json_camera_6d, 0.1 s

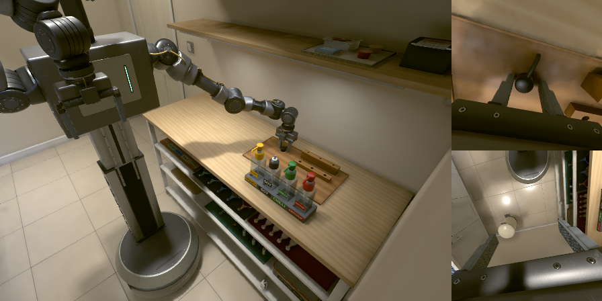R -328 -67 603, 2 79 61, 75 -42 51, 110. L 331 -13 1309, 2 79 61, 70 43 -58, 44. Base. Camera 819, -2 -79 -61
{"right": {"position": [-0.328, -0.067, 0.603], "rotation": [-0.658, -0.449, 0.605, 0.753, -0.415, 0.510], "gripper": 0.110}, "left": {"position": [0.331, -0.013, 1.309], "rotation": [0.716, -0.437, 0.544, 0.698, 0.427, -0.576], "gripper": 0.044}, "base": [0.000, 0.000, 0.000]}

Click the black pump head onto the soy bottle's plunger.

{"right": {"position": [-0.328, -0.066, 0.603], "rotation": [-0.658, -0.450, 0.604, 0.753, -0.415, 0.510], "gripper": 0.110}, "left": {"position": [0.331, -0.012, 1.309], "rotation": [0.716, -0.437, 0.544, 0.698, 0.427, -0.575], "gripper": 0.020}, "base": [0.000, 0.000, 0.000]}
